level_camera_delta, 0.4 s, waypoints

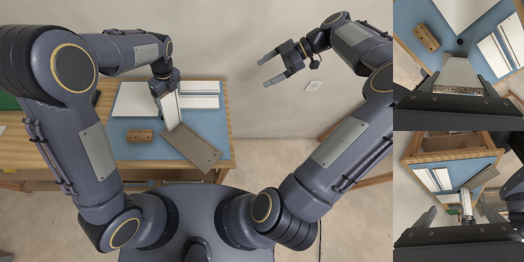R 252 434 502, -71 70 0, 0 0 -100, 108. L -111 517 448, 0 100 0, 67 0 75, 90. Base. Head 0 60. Camera 746, 0 87 50, 100 0 0

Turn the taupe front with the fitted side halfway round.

R500500500 L557500525500552500490 B500500500
